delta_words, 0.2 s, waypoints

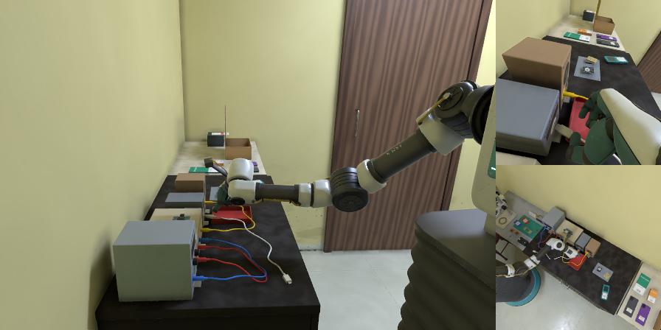R -104 484 1049, -44 90 3, 12 2 99, 14, tips 17 26 106, 17 67 108, 6 43 74, -10 40 66, -21 39 60. Base. Camera 538, 0 30 96, 100 -1 0

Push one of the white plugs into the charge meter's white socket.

R left 11 down 18 near 1 tipaway 1 cw 6 tipleft 1 open 1t500500500i500500499m500500500r500500500l501500500 B500500500
